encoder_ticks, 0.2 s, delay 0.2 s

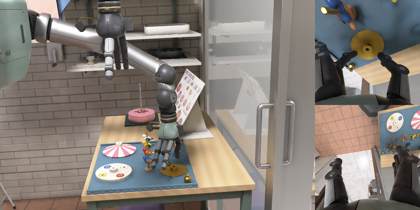R joints 138 30 -119 112 -72 37 77, 474 -153 443, 0 0 -100, 0 100 0, 126, tips 0 -75 145, 23 74 147, 0 74 147, -23 74 147. L joints 74 13 -99 57 -67 -8 14, 624 100 58, 7 -3 -100, 49 87 1, 49, tips 0 34 145, 23 -98 133, 0 -33 146, -23 -103 129. Torso joints 870. Base. Camera 634 -1063 591, -5 96 -27, 100 4 -4
3623,2391,691,3328,1226,2465,2928,126,0,-75,145,23,74,147,0,74,147,-23,74,147,2891,2200,917,2699,1291,1962,2207,49,0,34,145,23,-98,133,0,-33,146,-23,-103,129,870,0,0,2048

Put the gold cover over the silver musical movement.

3623,2391,692,3328,1226,2465,2928,126,0,-75,145,23,74,147,0,74,147,-23,74,147,2866,2172,903,2636,1323,1970,2177,17,0,17,145,23,-103,128,0,-15,146,-23,-103,129,870,0,0,2048
